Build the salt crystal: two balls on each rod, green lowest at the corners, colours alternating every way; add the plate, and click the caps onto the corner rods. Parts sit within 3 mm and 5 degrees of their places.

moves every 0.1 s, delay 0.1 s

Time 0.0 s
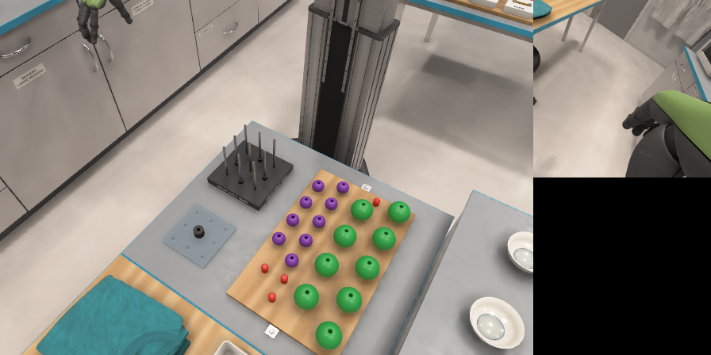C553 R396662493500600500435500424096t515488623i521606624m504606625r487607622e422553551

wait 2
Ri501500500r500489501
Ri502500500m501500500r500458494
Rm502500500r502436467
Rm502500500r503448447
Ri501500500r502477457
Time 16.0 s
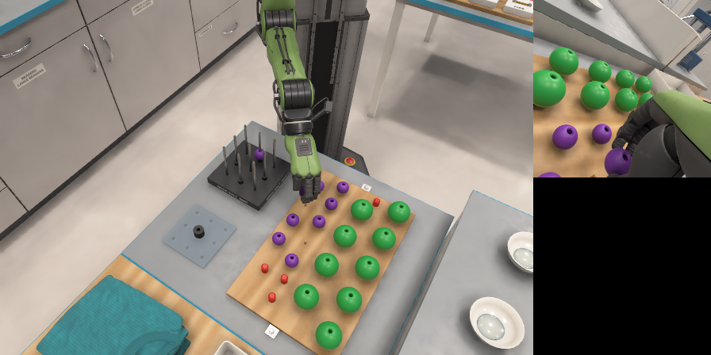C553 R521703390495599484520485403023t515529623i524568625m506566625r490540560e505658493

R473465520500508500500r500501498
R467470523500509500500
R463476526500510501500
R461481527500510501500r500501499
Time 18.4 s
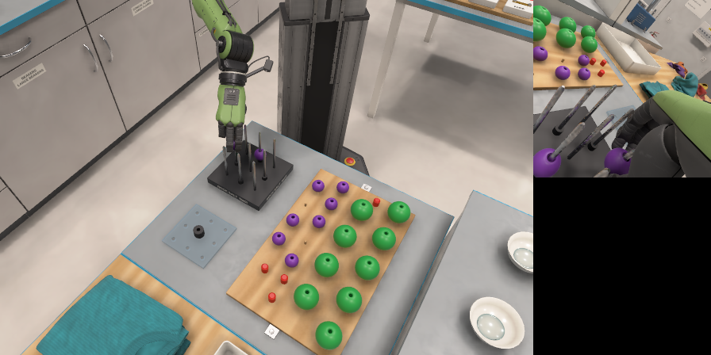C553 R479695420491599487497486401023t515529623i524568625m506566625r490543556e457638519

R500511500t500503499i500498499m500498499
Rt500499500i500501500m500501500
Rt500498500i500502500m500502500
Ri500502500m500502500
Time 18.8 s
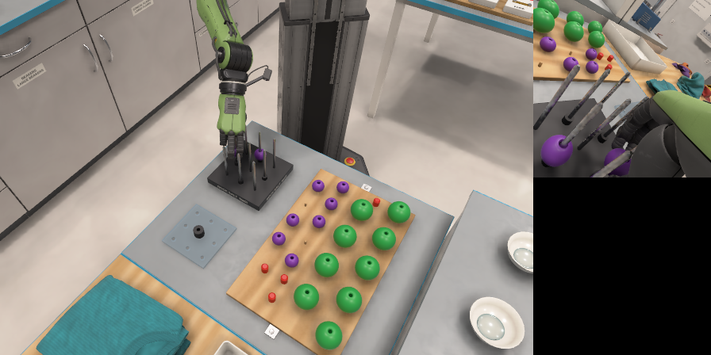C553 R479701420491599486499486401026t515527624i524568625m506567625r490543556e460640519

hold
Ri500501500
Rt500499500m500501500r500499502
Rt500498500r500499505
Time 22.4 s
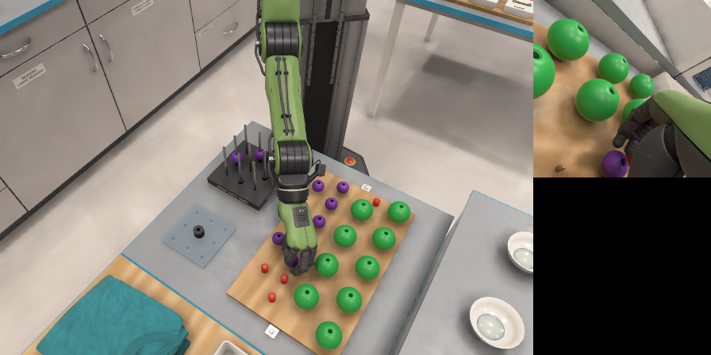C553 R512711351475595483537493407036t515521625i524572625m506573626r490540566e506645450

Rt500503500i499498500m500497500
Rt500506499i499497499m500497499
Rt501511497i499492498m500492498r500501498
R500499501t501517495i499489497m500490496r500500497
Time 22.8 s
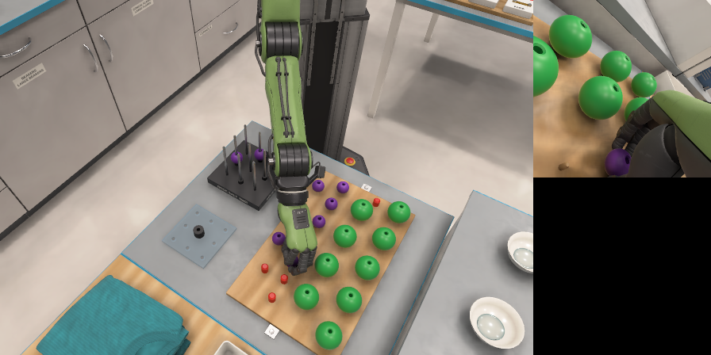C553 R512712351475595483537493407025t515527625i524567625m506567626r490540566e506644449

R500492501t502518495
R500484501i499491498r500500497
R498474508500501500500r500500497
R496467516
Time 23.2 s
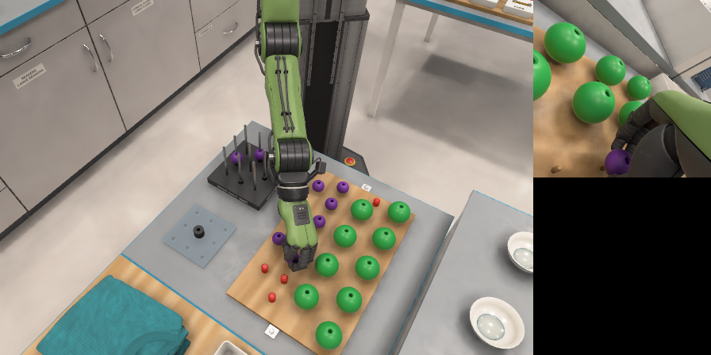C553 R512709351475595483537493407023t515528624i524566625m506565625r490540562e506645451

R493466527500502500500r500501497
R490469536500503500500
R488474542500503500500
R488477544500503500500r500501498
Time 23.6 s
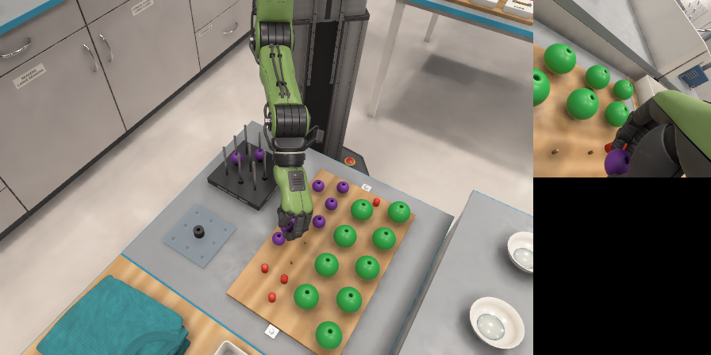C553 R509694364474595483534493406023t515528624i524566625m506565625r490541559e502652464

R488480546501503500500
R487482547501503500500
R487485548501503500500r500501498
R486487548500503500500
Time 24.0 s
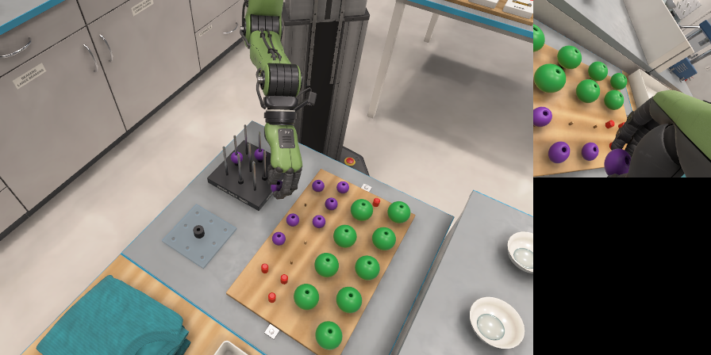C553 R504686381474595484530493405023t515528624i524566625m506565625r490542557e496656481

R486489548500503500500
R487491547501503500500
R490495537
R494499525
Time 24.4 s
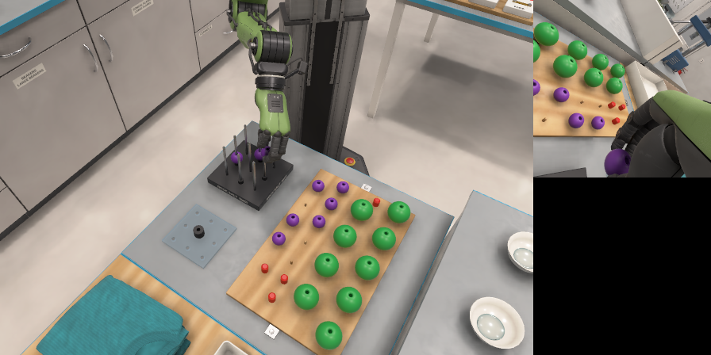C553 R498681404473595486526493404023t515528624i524566625m506565625r490543555e486656499

R497501511
R499501503
hold
hold
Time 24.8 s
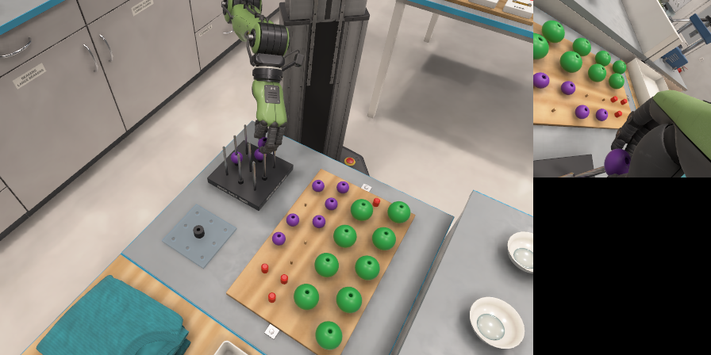C553 R497681408473595486526493404023t515528624i524566625m506565625r490543555e482654506

R500504500
R499509501500499501500
R499514501500498501500
R500518500
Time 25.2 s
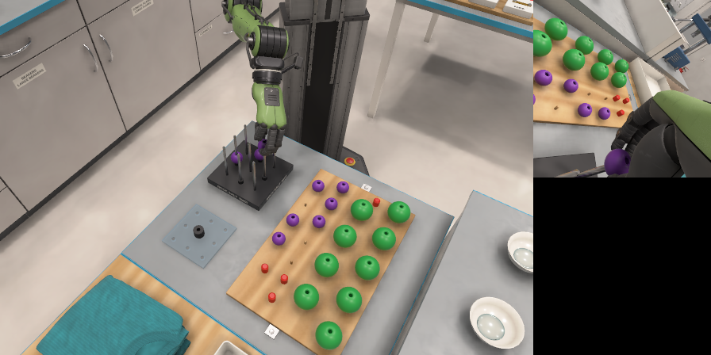C553 R497683408473595486527493404023t515528624i524566625m506565625r490543555e483654506

R500527500500498500500
R500532500500498500500
R500531501500498500500
R500526501t501513496i499493498m499494498
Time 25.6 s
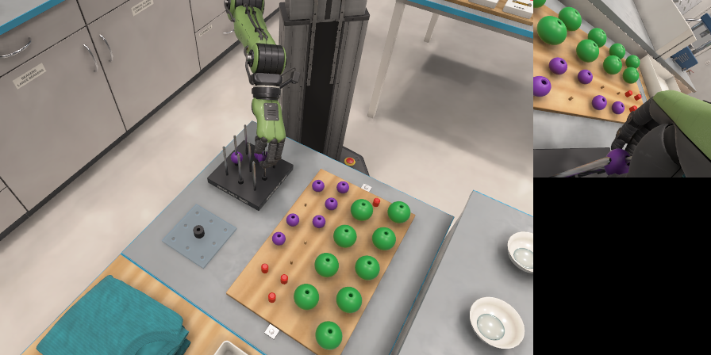C553 R497695408473595485529494405023t515528624i524566625m506565625r490543555e484654508

R500515501500499500500t500504499i500498499m500498499
Rt500499500i500501500m500501500
Rt500498500i500502500m501502500
R500500500t500497500i500503500m500503500
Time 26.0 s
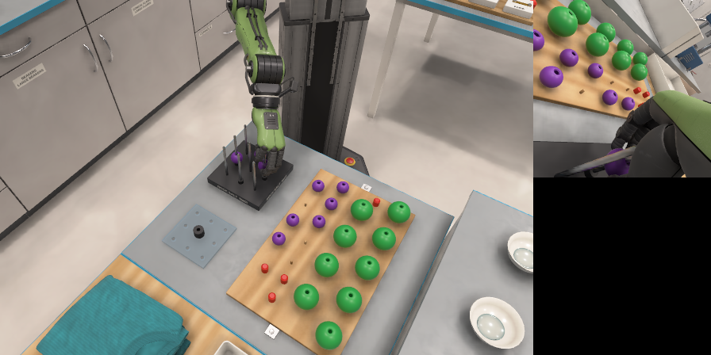C553 R497700408473595485531494405026t515526624i524568625m506567625r490543555e485654509

Rt500496500i500503500m500503500
Ri500503500
Ri500501500r500499503
Rr500498506
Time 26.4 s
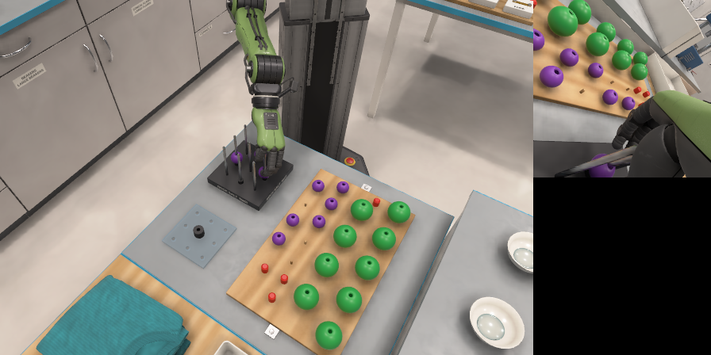C553 R497700408473595485531494405033t515523624i524571625m506570625r490543555e485654509

Rr500498508
Rr500498506
Ri499500500r500499504
Rr500500503
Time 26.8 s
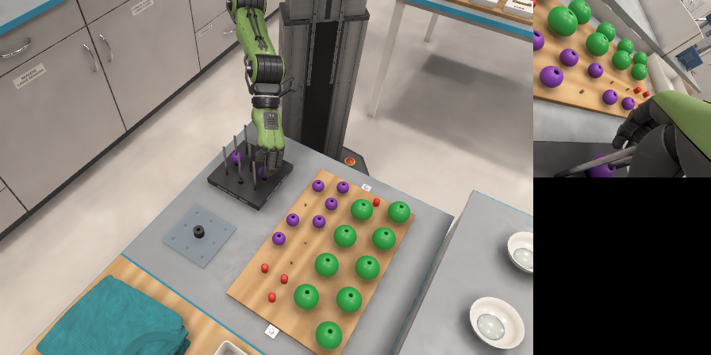C553 R497700408473595485531494405033t515522624i524571625m506570625r490540563e485654509

R500498500
R500489500
R500478500500501500500
R501463499500503500500
R504455496500503499500t500498500i500502500m500503500
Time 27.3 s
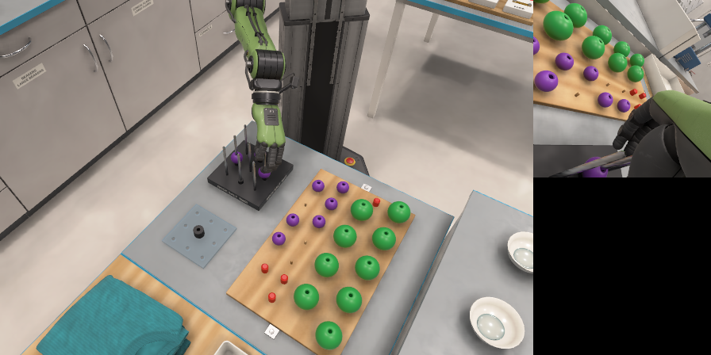C553 R497696408473595485530494405033t515522624i523571625m506570625r490540566e484654509

R516471483500500498500
R530493468500497497500
R537509461500496495500
R538515460499496494500
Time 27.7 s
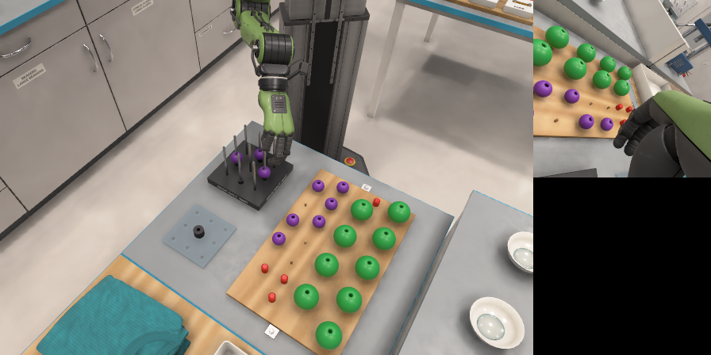C553 R503684401476596485529492405037t515521624i523573625m506573625r490540566e491657500

R537519462498496494500
R536522464498496494500
R534528467498497495500
R530532470499498496500
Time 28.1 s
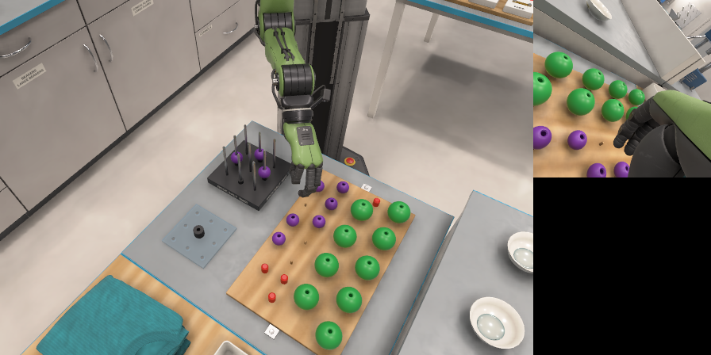C553 R517691387483597483533489406038t515521624i523573625m506573625r490540566e506657486

R521531480499498497500
R511525490
R504515498
R501505500
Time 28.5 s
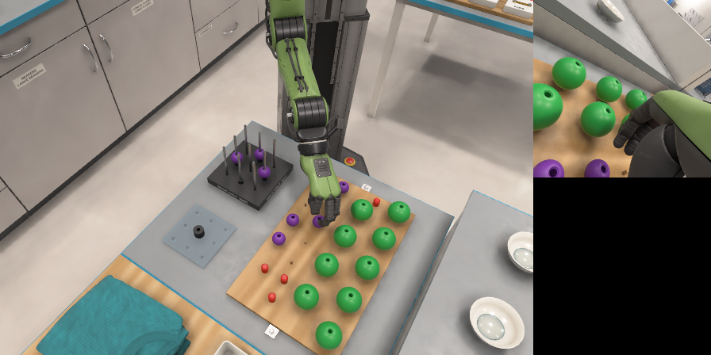C553 R528703376488598482535487407038t515521624i523573625m506573625r490540566e512656478

hold
hold
hold
R500507501
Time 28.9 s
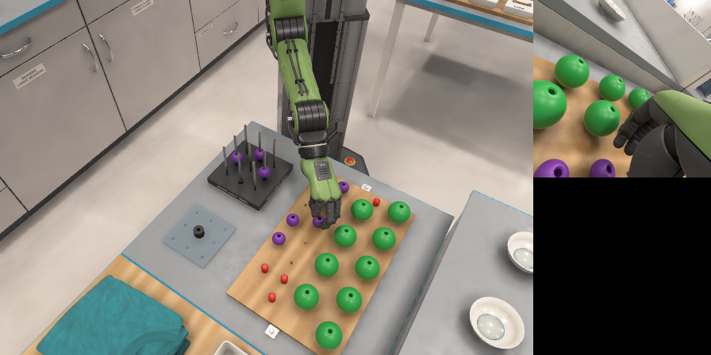C553 R529705375489597481535486408038t515521624i523573625m506573625r490540566e512656478

R500514502
R500516501
R500513500500501500500t500505500i500496500m500495500
R500508500t500512500i500488500m500488500
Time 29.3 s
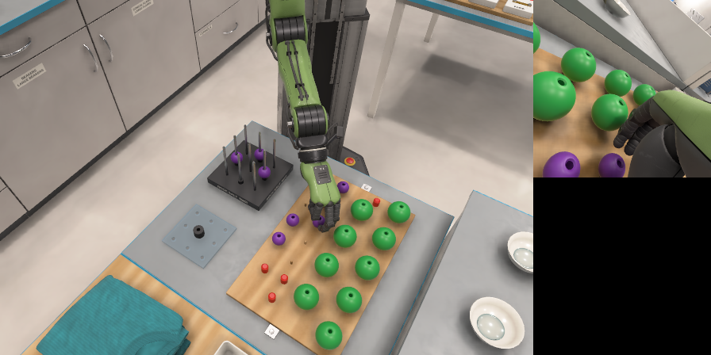C553 R529709376489597481535486408038t515521624i523573625m506573625r490540566e512656478

R500504500t500506499i500498499m500498499
R500501500500500500500t500502500i500498500m500497500
Rt500505499i500497499m500497499
Rt501511498i499492499m500492498r500500497
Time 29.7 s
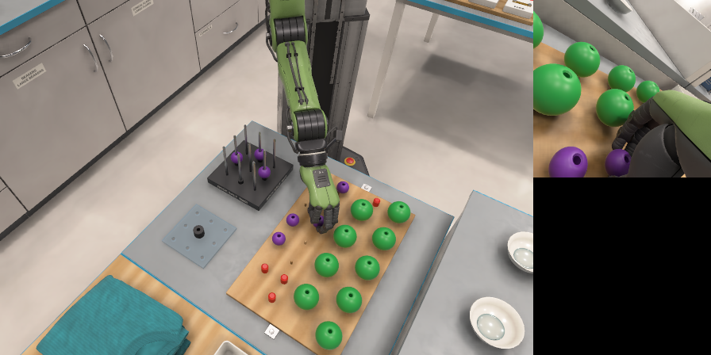C553 R529712376489598481535486407027t515526625i524568625m506568625r490540566e512656477

R500499500t502518495i499490498m499490497
R500490500r500500497
R498479501t502518495i499491498r500500497
R489466507500502500500
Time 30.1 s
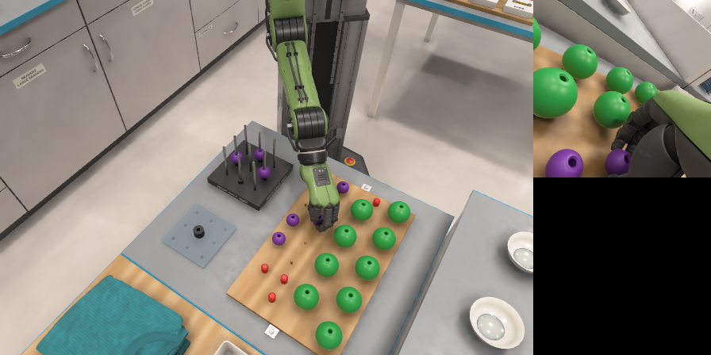C553 R528709376489598481535486407023t515528624i524566625m506566625r490540563e512656478

R479458513500505499500r500500497
R470458519500508499500
R463463523501510499500t501518495r500501497
R459468525501511499500
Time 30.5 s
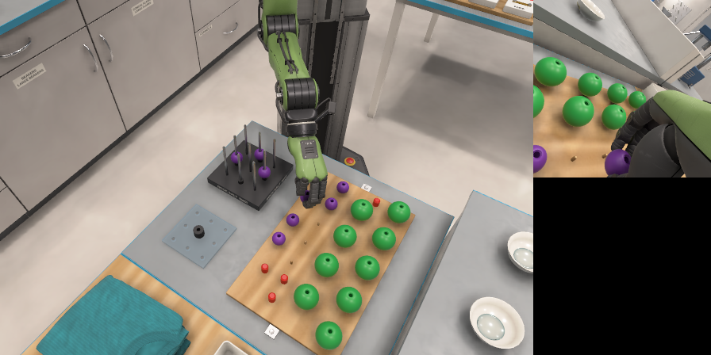C553 R519693382488598482527486405023t515528624i524566626m506565625r490541560e507657484

R457472526501512500500
R455476527501513500500r500501498
R453480528501514500500
R452485529500513501500
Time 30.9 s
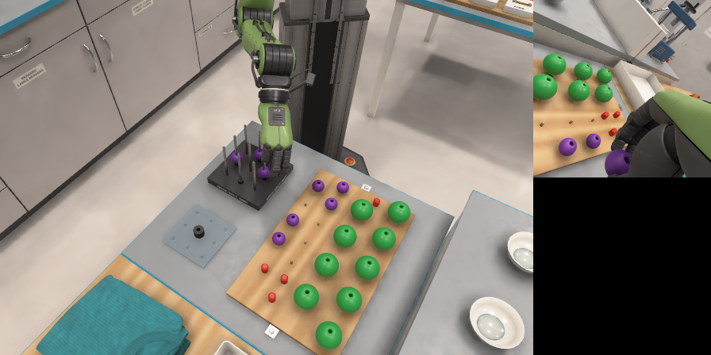C553 R501681394486598485509486401023t515528624i524566626m506565625r490542557e490656492

R453490528500512502500
R464500522500508502500
R477509513500504501500
R489508506
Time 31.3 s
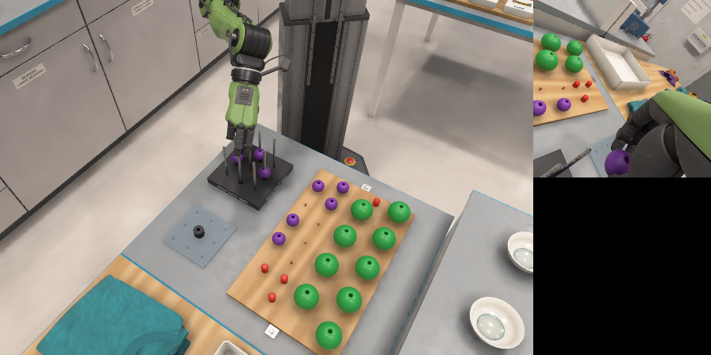C553 R484679404483598487495486401023t515528624i524566626m506565625r490542556e468649502

R497503501
hold
hold
R500504501
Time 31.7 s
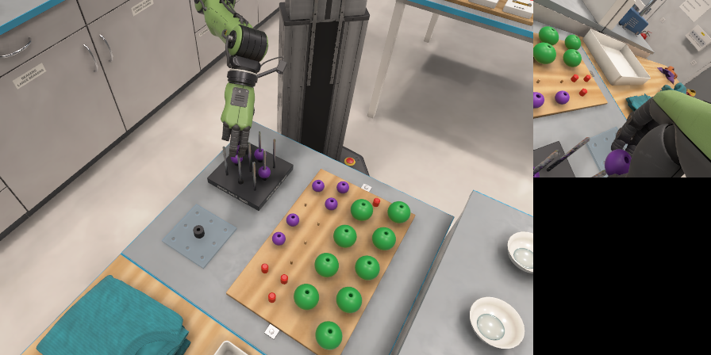C553 R482681405482598487494486401023t515528624i524566626m506565625r490542556e465647504

R500508501499499500500
R500512501499498500500
R500516501500498500500
R500524500500497500500
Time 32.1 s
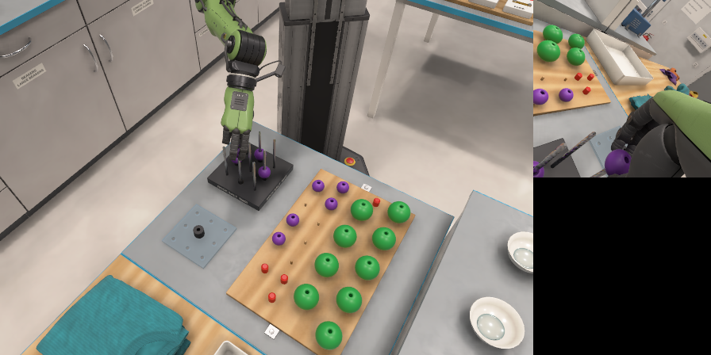C553 R482684405483598486496485401023t515528624i524566626m506565625r490542556e465647505

R500531500500496500500
R500530500500496500500
R500524500500497500500t501513497i499493498m500494498r500501500
R500514501t500505499i500498499m500498499r500501500
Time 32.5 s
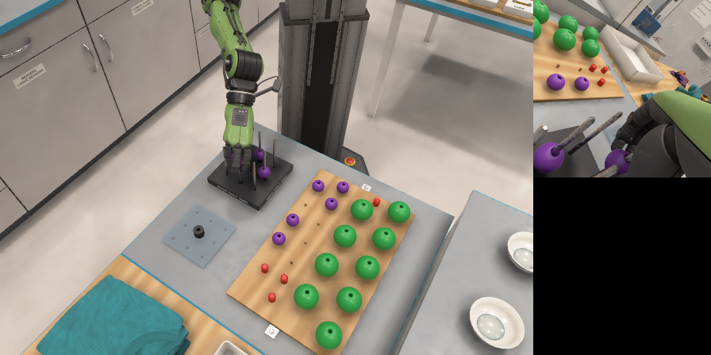C553 R482697405483598486501486401023t515528624i524566626m506565625r490542556e469649507

Rt500499500i500501500m500501500r500499500
Rt500498500i500502500m500502500r500499500
R500499500t500497500i500503500m500503500
Rt500496500i500504500m500504500
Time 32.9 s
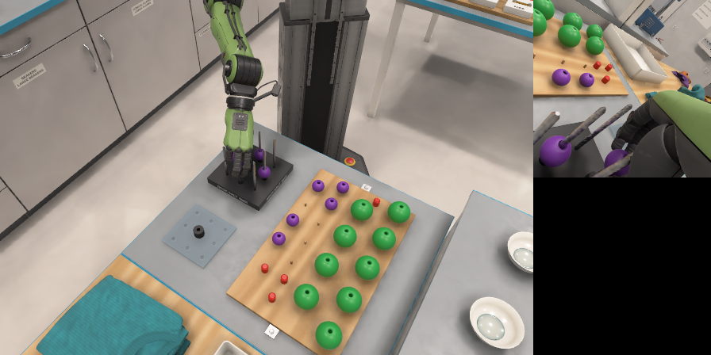C553 R482699405484598486502486401027t515525625i524568626m506568626r490542556e470649507

hold
Rt500498500r500499504
Rr500499505
Rr500500506
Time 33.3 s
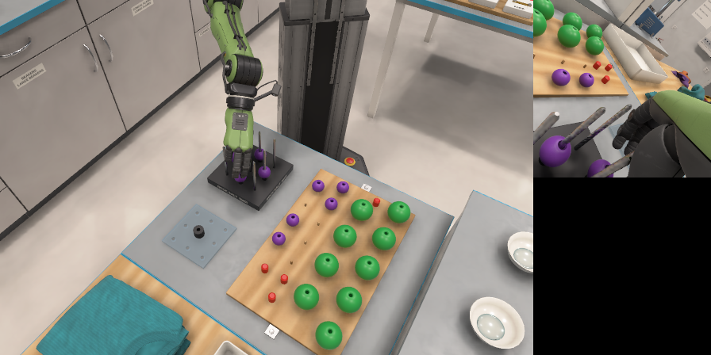C553 R482699405484598486502486401034t515522625i524571626m506571626r490541558e470649507

Ri500499500r500499506
Rt500501500
Rr500499503
hold
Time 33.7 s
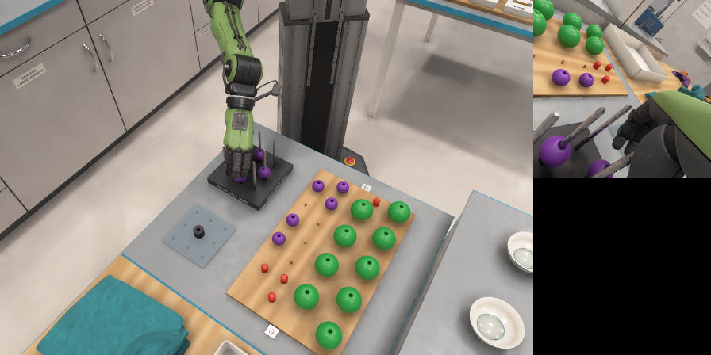C553 R482699405484598486502486401033t515523625i524571626m506571626r490540565e470649507

hold
R500490500500501500500
R500477500500502500500
R501462499500504500500
R506456496500505499500t500496500i500503500m501503500
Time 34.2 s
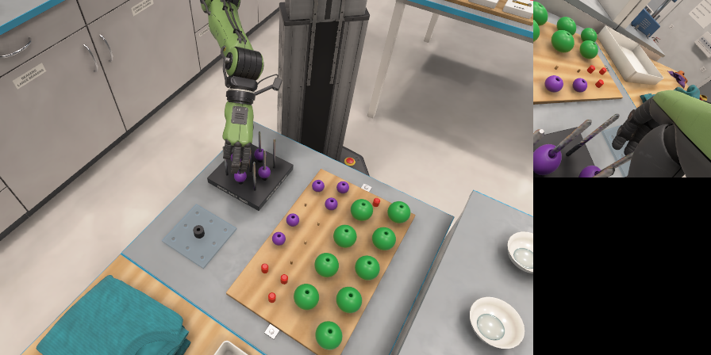C553 R482694405483598486501486401033t515523625i524571626m506571626r490540566e468648507

R521467486500501499500t500488500i500512500m501511500
R537486475500496498500t500487500i500513500m500512500
R545499469500492498500
R547505468500490498500
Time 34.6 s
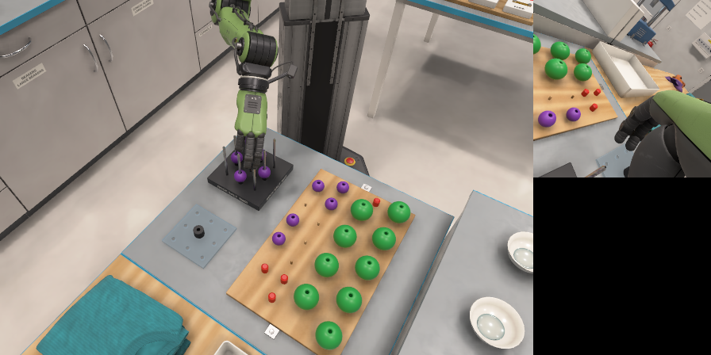C553 R490681400485598486499485401051t515514625i524580626m507580626r490540566e475652499

R547508468499489498500
R546509469499489498500
R546510470499490498500
R546512470499490498500
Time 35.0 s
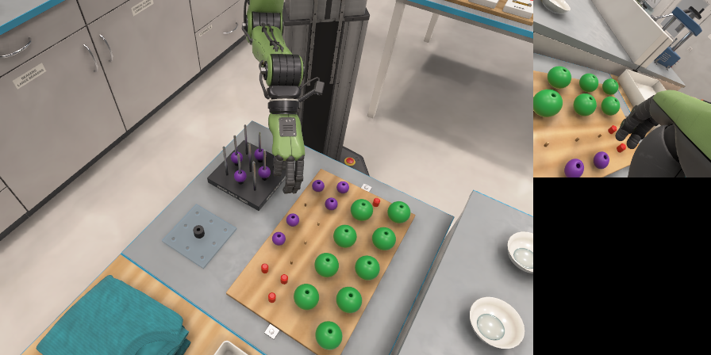C553 R512685384491598483516485402059t515510625i524584626m506584626r490540566e497657487

R545514470499491498500
R545516470499491498500
R543520471499492498500
R540523474499493498500
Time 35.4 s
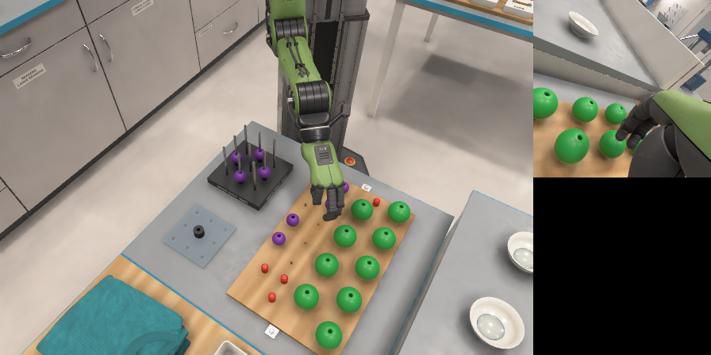C553 R529690373495598482527484405059t515510625i524584626m506584626r490540566e512655475

R529523482499496499500
R517520490499498499500
R507513496
hold
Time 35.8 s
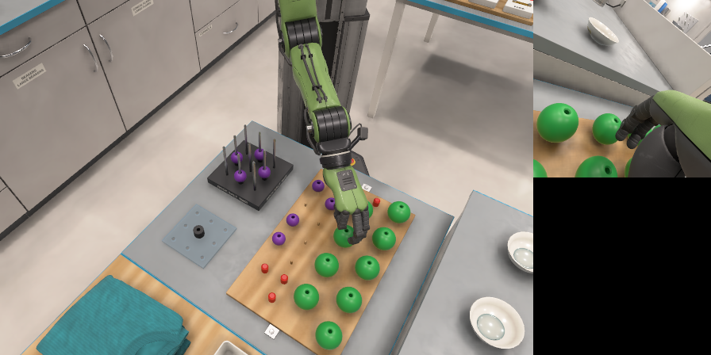C553 R542700364498598480534482407059t515510625i524584626m506584626r490540566e519652467

R500500501500500500500
hold
hold
R499510501
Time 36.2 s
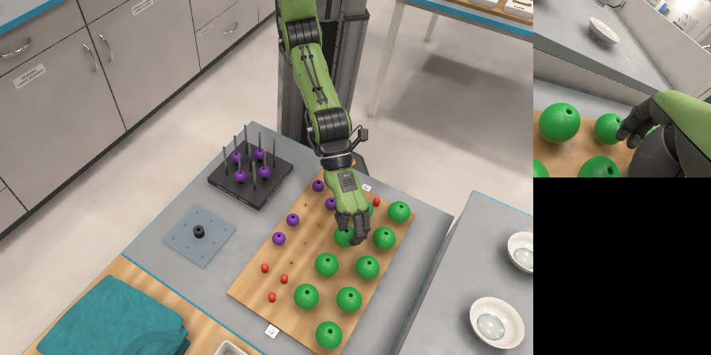C553 R542700364498598480534482408059t515510625i524584626m506584626r490540566e519652467

R498520501501501500500
R498523501
R499518500t500505500i500497500m500495500
R500511500t500512500i500489500m500489500
